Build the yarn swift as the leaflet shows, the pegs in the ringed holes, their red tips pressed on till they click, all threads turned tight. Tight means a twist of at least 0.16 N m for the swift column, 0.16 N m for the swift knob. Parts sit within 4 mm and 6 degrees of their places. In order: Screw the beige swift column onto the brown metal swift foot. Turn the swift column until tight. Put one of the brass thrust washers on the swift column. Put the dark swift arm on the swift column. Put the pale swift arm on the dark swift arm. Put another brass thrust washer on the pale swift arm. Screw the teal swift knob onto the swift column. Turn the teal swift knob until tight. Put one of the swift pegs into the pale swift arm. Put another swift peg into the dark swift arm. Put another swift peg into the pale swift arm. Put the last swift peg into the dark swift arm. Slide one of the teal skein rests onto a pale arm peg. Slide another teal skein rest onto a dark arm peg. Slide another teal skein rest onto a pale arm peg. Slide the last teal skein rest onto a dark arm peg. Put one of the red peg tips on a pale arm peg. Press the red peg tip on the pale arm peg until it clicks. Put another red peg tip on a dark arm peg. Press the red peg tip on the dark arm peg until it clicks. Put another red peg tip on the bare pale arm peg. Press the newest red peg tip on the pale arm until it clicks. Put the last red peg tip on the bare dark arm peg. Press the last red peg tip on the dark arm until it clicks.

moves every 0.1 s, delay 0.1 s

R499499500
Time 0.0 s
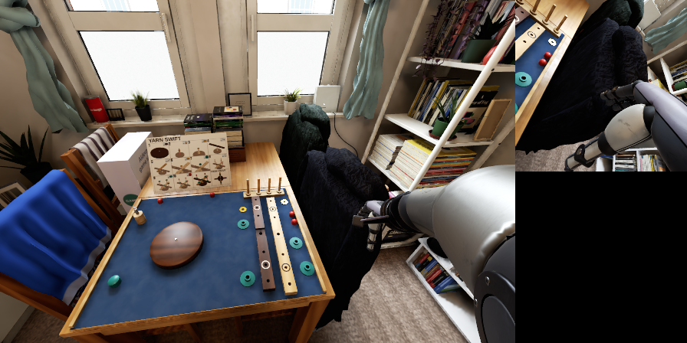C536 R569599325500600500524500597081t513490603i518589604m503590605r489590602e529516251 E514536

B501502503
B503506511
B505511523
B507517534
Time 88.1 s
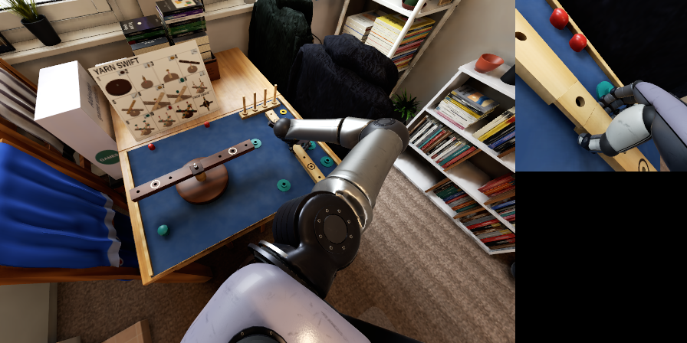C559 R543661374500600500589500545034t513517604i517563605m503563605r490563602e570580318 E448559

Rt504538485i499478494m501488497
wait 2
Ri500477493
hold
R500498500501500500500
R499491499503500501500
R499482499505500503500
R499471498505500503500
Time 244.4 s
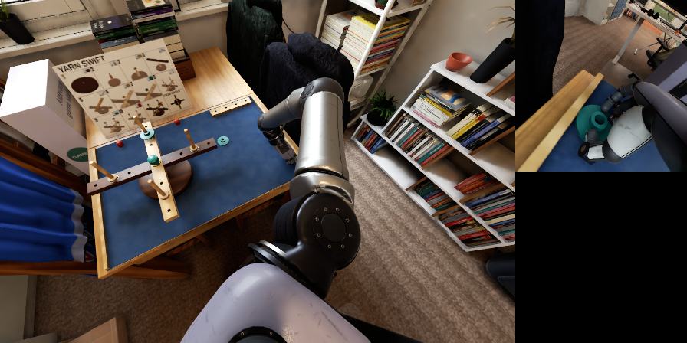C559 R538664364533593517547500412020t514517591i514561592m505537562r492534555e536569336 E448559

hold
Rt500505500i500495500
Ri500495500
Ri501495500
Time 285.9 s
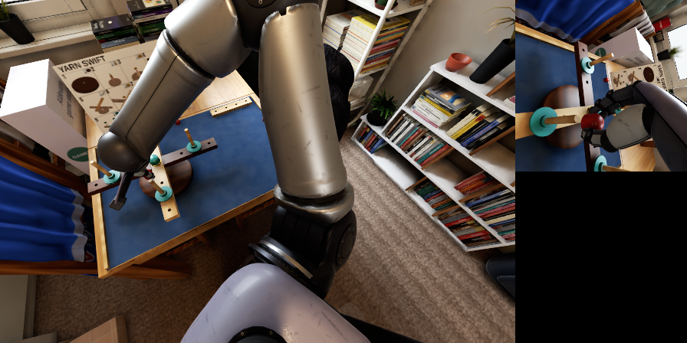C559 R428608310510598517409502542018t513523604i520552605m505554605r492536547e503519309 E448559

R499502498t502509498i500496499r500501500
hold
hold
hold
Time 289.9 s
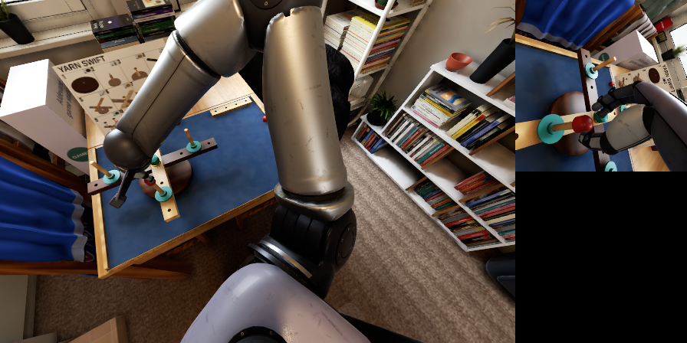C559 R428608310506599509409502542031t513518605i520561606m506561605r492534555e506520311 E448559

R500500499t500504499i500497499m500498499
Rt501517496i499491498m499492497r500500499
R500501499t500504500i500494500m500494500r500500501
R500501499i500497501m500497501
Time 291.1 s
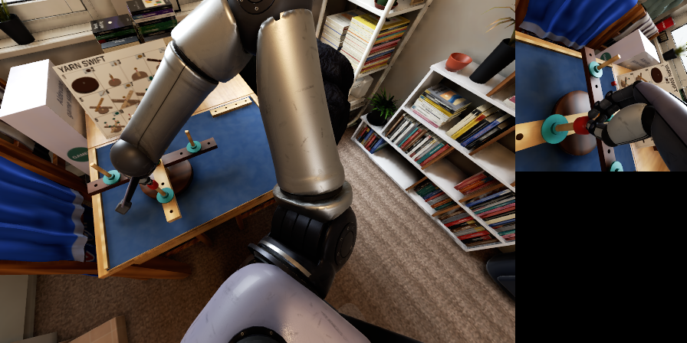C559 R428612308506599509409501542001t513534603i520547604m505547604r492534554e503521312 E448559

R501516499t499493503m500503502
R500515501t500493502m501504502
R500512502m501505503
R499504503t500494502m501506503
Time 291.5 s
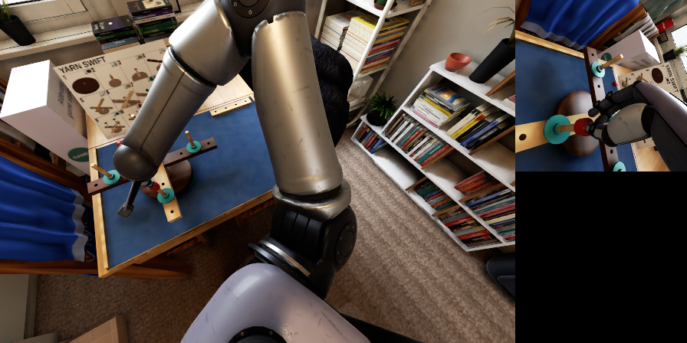C559 R428613308505599509409501542008t512527605i520550606m505545602r492534556e502521313 E448559

R499494504t501497501
R498487505m501508505
R498483506t501499500m501508504
R498482504t500502500
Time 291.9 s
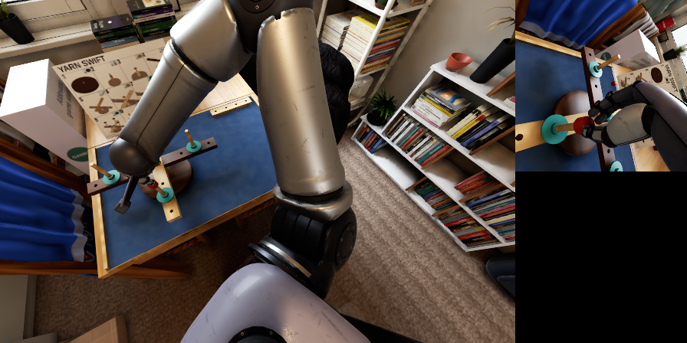C559 R428609309506599509409502542013t513525606i520550606m506552607r492534556e505520311 E448559

R499485502t500504499m500499499
R499491500m499496498
hold
hold
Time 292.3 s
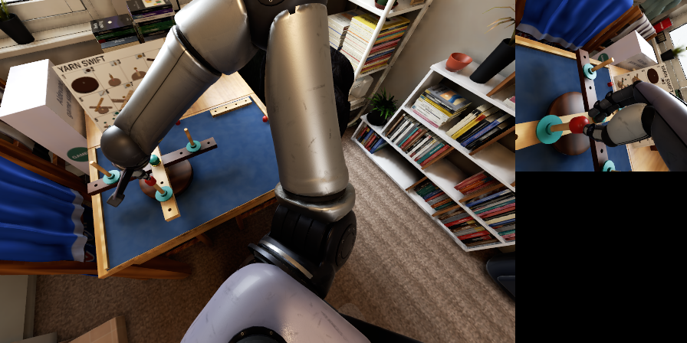C559 R428606310506599509409502542008t513529605i520550606m505550605r492534556e507519310 E448559

hold
Rm500499500
Re497492489
Re492485476
R500499498e489481467
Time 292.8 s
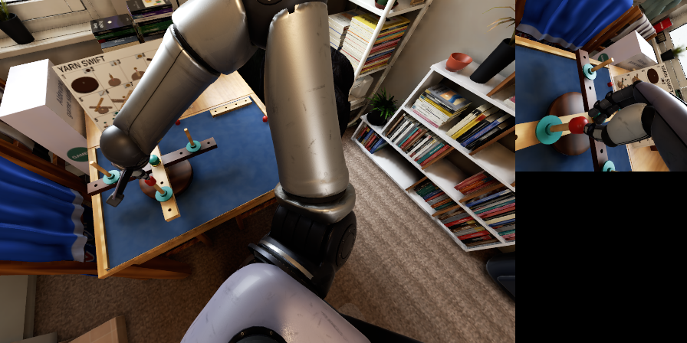C559 R428606310506599509409502542008t513529605i520550606m505549605r492534556e506516306 E448559

Re488482464
R500499499e489486467
Re492492478
hold
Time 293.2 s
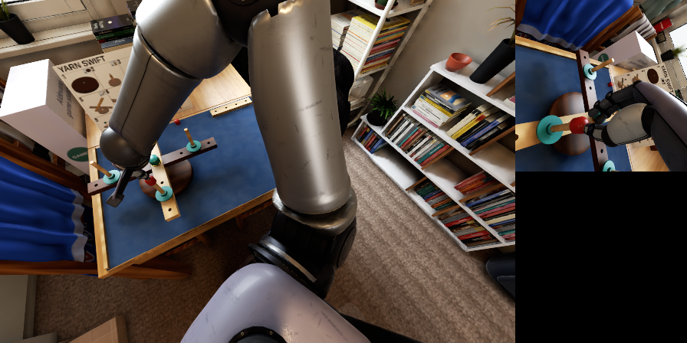C559 R428605310506599509409502542008t513529605i520550606m505549605r492534556e502511296 E448559

hold
hold
hold
R508504510500501500500t500498500i500502500m500502500
R517509522500503500500t500489500i500510500m500511500
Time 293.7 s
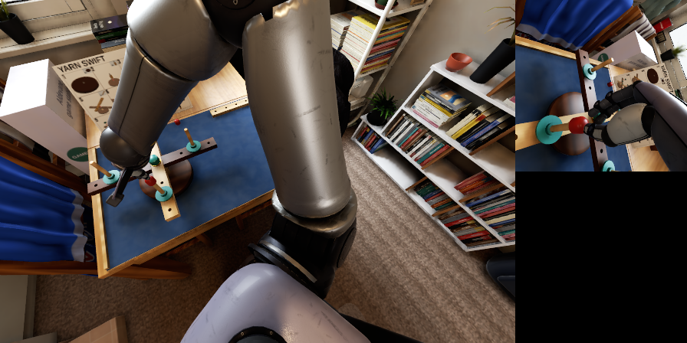C559 R428605310506599509409502542008t513529605i520550606m505549605r492534556e502511295 E448559

R528514536501505500500t500486500i500514500m500514500
R534517545501506500500
R539520551501507500500
R541521554501508499500
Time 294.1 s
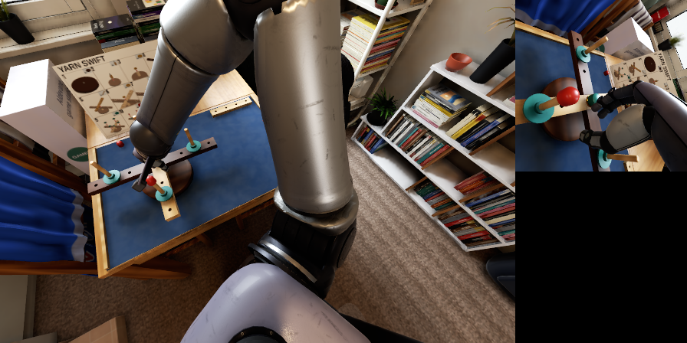C559 R440612326506599509412501548035t513516605i520563606m505563605r492534556e508513303 E448559

R542522555501508499500e531520536
R541521555502508499500
R541521554502508499500
R542521554502508499500
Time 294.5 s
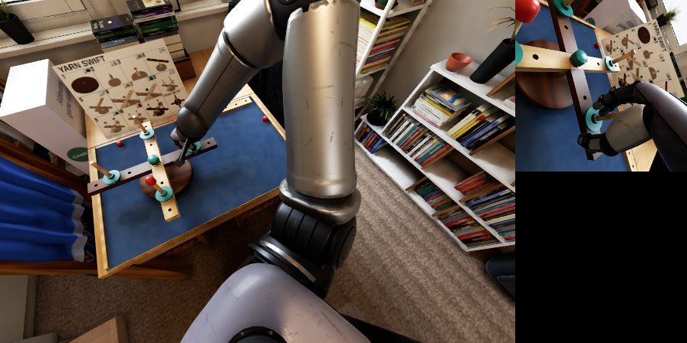C559 R453619344508599509417501556036t513515604i520564606m505563605r492534556e519520315 E448559

R542521554501507499500
R542521555501507500500e523523520
R541521555502508500500e520524519
R542522555502508499500e515524517
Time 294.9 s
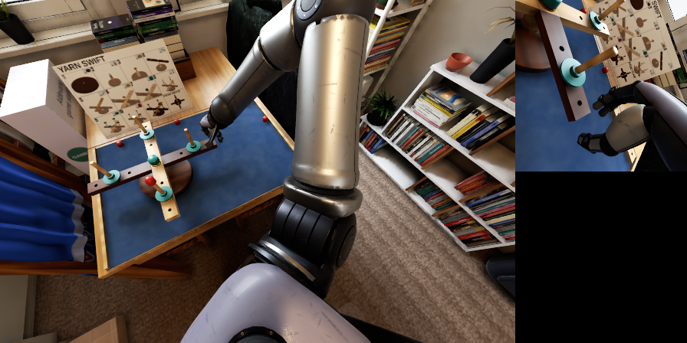C559 R469627364509599509422501563036t513515604i520564606m505563605r492534556e527528322 E448559

R542521555502508499500e508524516
R541521555501507499500e503524515
R541520555501508499500e498525516
R541521555502508499500
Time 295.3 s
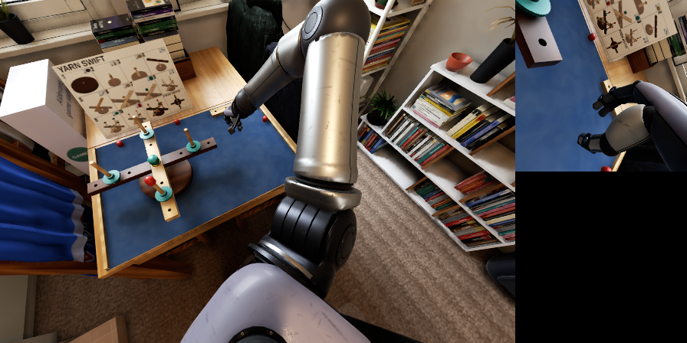C559 R486636387511599509430501571036t513515604i520564606m505563605r492534556e528537328 E448559

R541520555502508499500e488530516
R541521554502507500500e485536516
R540521553501507500500e483543516
R538522550502507500500
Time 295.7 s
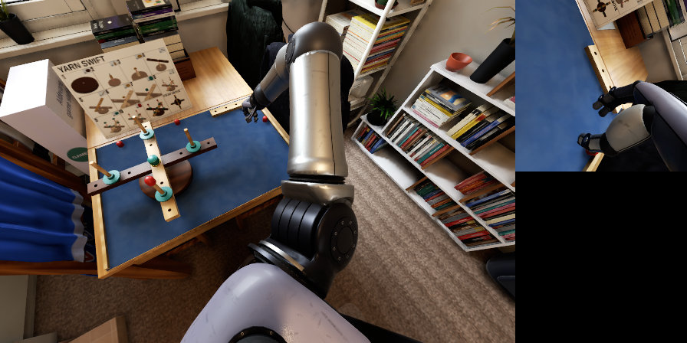C559 R499643405513599510436501577036t513515604i520564606m505563605r492534556e522549333 E448559

R531523541501506499500
R523522529501505499500
R512515516
hold
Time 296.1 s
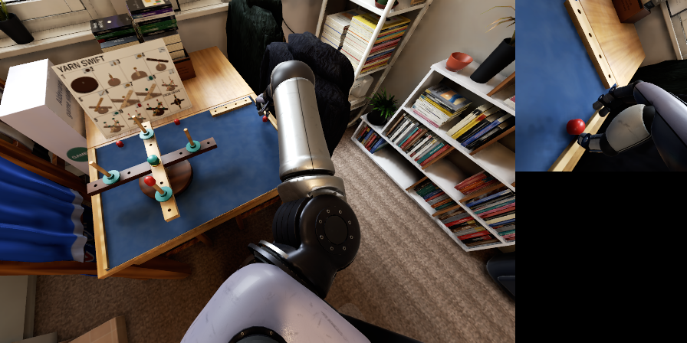C559 R510651419514599509441501581036t513515604i520564606m505563605r492534556e518565337 E448559

hold
hold
hold
hold
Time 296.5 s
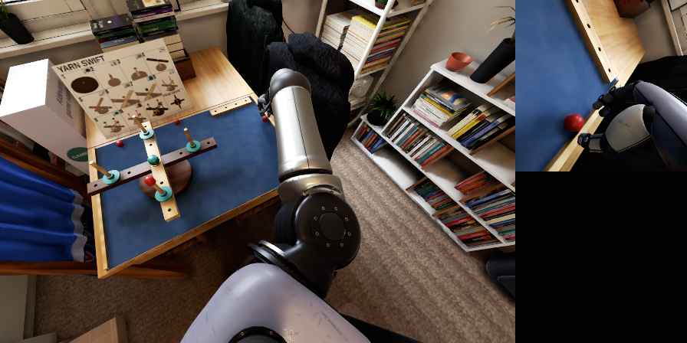C559 R510652420514598510442500581036t513515604i520564606m505563605r492534556e519566337 E448559

hold
hold
R499498499
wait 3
R500509500
R500519500
R500524499
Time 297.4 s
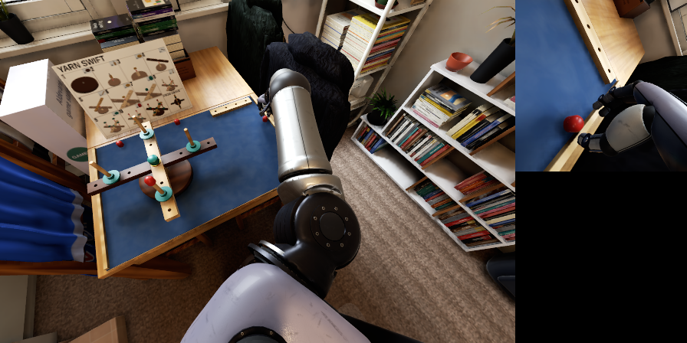C559 R510654420514598510442500581036t513515604i520564606m505563605r492534556e518570337 E448559

R500520499501500501500
R500512499
hold
hold
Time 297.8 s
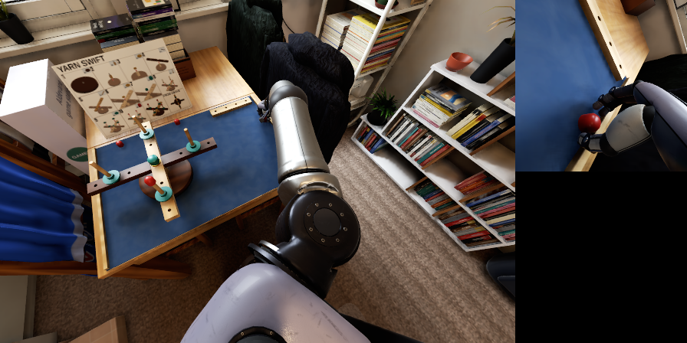C559 R510661420514599510442500581036t513515604i520564606m505563605r492534556e519575337 E448559

hold
Rt500505500i500494500m500496500
Rt500506500m500495500
Ri500493500m500495500
Rt500505500i500493500m500495500
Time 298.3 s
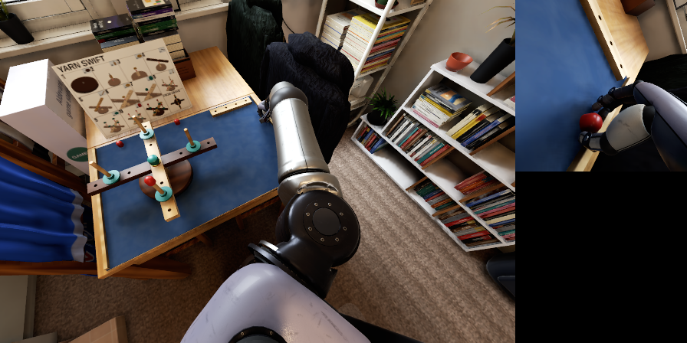C559 R510661420514599510442499581028t513519605i520559606m505560605r492534556e519575337 E448559

Rt500504500i500493500m500495500
Rt500504500i500493500m500495500
Rt500499500i500498499m500495500
Rm500495500
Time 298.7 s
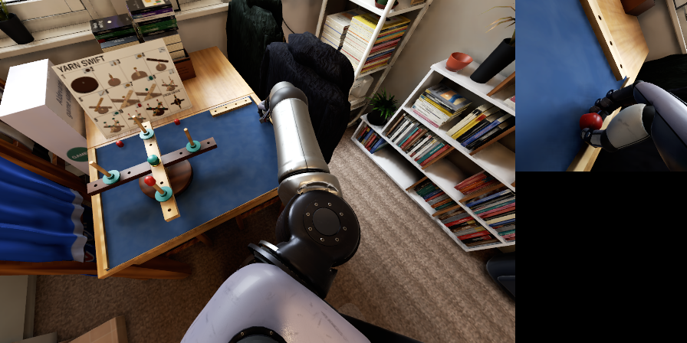C559 R510661420514599510442499581020t513522605i520553606m505554606r492534556e519575337 E448559

Rt500502500i500498499m500499500
Rt501508498i500494499m500499499r500500499
Rt501510498r500500497
Ri499494499m500498499
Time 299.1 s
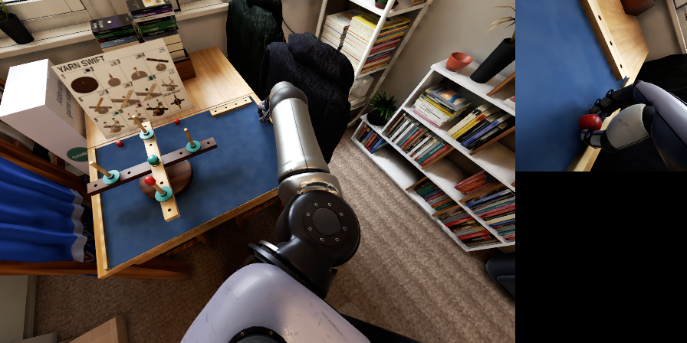C559 R510661420514599510442499581019t513521605i521552606m505553606r492534555e519575337 E448559

Rm500497499
Rr500500498
Rr500500498
Ri499494498r500500498
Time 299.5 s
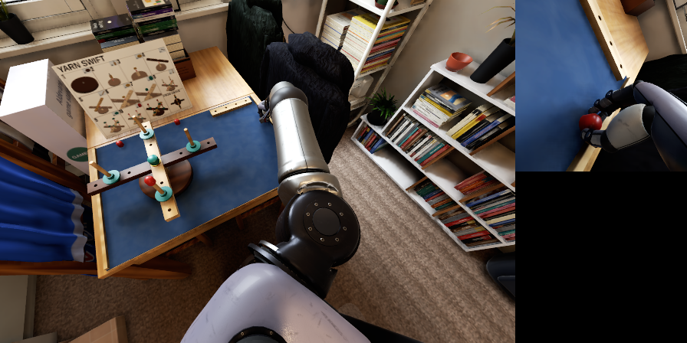C559 R510661420514599510442499581018t512522605i520552606m505553605r492534551e519575337 E448559

Rt501509498r500500498
R498499498r500501498
R496499497
hold
Rr500501499
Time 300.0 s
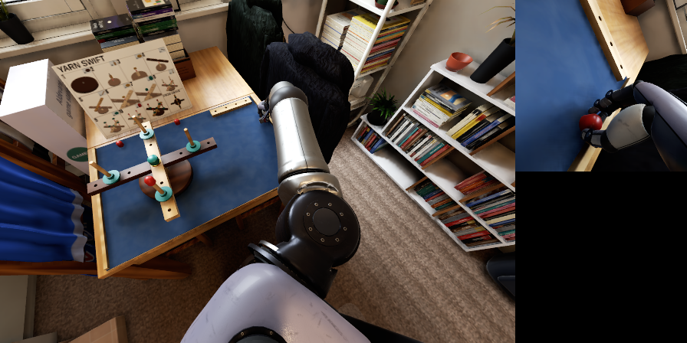C559 R509661420514599510442499581018t512522605i520551606m505553605r492535549e519574337 E448559

Rt502510498i499494498
hold
Rr500501499
R499497497i498493498
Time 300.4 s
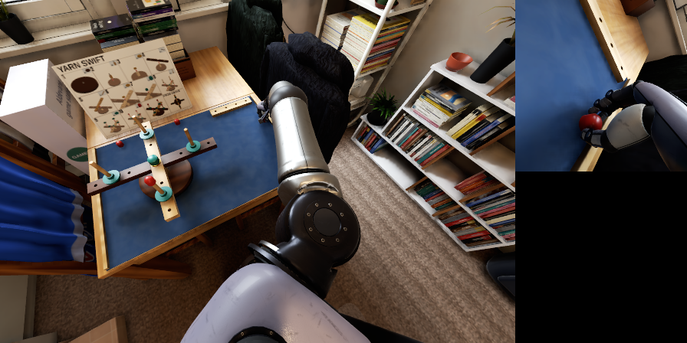C559 R509661420514599510442499581018t512522605i521551606m505553605r492536548e519574337 E448559

R493489493500499500500m500497499
R485478486500497500500r500500499
R473468475500495500500
R463462465500494500500
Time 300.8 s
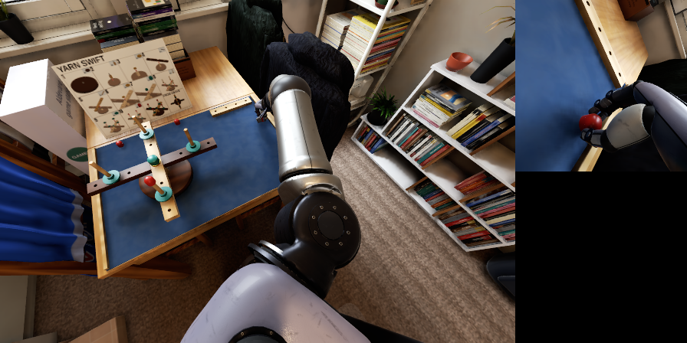C559 R503653414513599511439499579018t513522605i520552606m505553605r492536547e520564337 E448559

R456458458500493500500
R454457455499492500500
R454456454499492501500
R454456454499492500500
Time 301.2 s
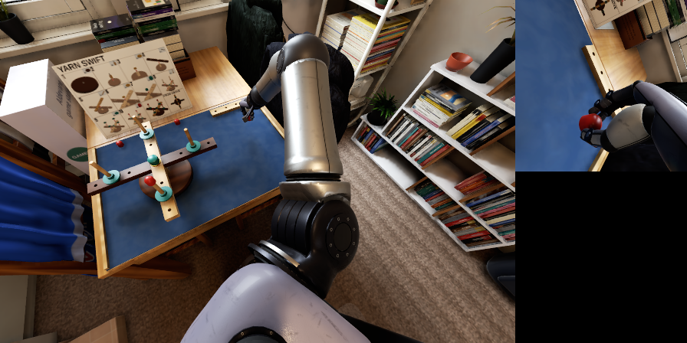C559 R488640401512599512432499574018t513522605i520552606m505553605r492536547e521544331 E448559

R453456455499492500500
R453456455499492500500
R452456455499492501500
R453457454499492501500
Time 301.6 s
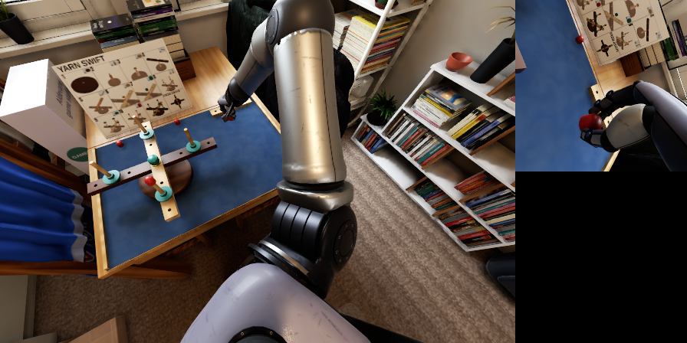C559 R471624385510599513425499566018t513522605i520552606m505553605r492536547e513528321 E448559

R453457455499492500500e459465453
R453457455499492500500e454470447
R452460455500492500500e456476445
R454468456500492500500e463484449
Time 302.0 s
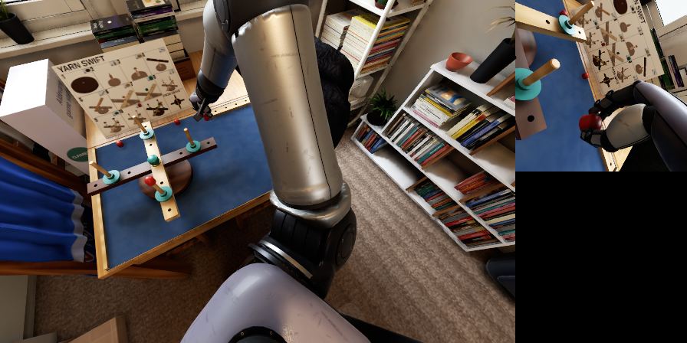C559 R454609368508599513419499558018t513522605i520552606m505553605r492536547e499516303 E448559

R463488464499494500500
R474506474499496500500
R486512485
hold
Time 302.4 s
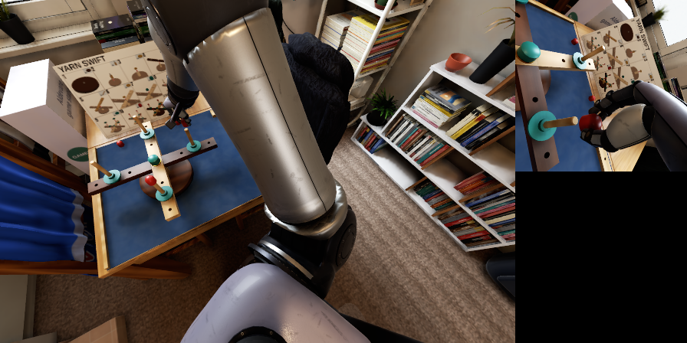C559 R443608358508599513416500554018t513522605i520552606m505553605r492536547e492515296 E448559

R498501498500499501500
hold
R500499499
hold
